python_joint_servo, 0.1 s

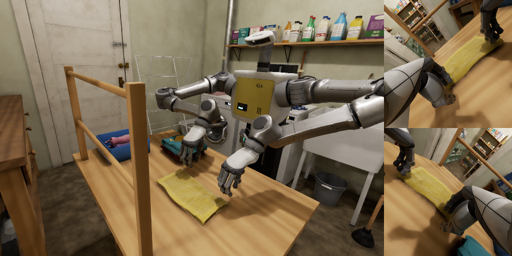R joints 71 34 -81 123 34 -90 96, 564 31 858, 3 1 -100, 99 15 3, 32, tips 15 27 134, 25 74 136, 7 75 136, -11 75 131. L joints 84 74 -111 134 24 -52 98, 566 225 850, 3 -1 -100, -99 16 -3, 32, tips 15 -27 134, 25 -75 136, 7 -75 135, -12 -75 131. Torso joints 637. Base. Camera 1026 521 1252, -63 -69 -34, -75 66 4
right.servo_j([1.243, 0.588, -1.406, 2.152, 0.596, -1.572, 1.683])
right.gripper.move(0.032)
right.move_thumb(0.015, 0.027, 0.134)
right.move_index(0.025, 0.074, 0.136)
right.move_middle(0.007, 0.075, 0.136)
right.move_ring(-0.011, 0.075, 0.131)
left.servo_j([1.467, 1.299, -1.939, 2.335, 0.425, -0.916, 1.718])
left.gripper.move(0.032)
left.move_thumb(0.015, -0.027, 0.134)
left.move_index(0.025, -0.075, 0.136)
left.move_middle(0.007, -0.075, 0.135)
left.move_ring(-0.012, -0.075, 0.131)
torso.move(0.637)
base.move(0.000, 0.000, 0.000)

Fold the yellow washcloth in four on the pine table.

right.servo_j([1.278, 0.631, -1.371, 2.168, 0.661, -1.498, 1.565])
right.move_thumb(0.014, 0.027, 0.134)
left.servo_j([1.516, 1.349, -1.956, 2.320, 0.491, -0.790, 1.565])
left.move_thumb(0.014, -0.026, 0.135)
left.move_middle(0.007, -0.075, 0.136)
left.move_ring(-0.012, -0.076, 0.131)
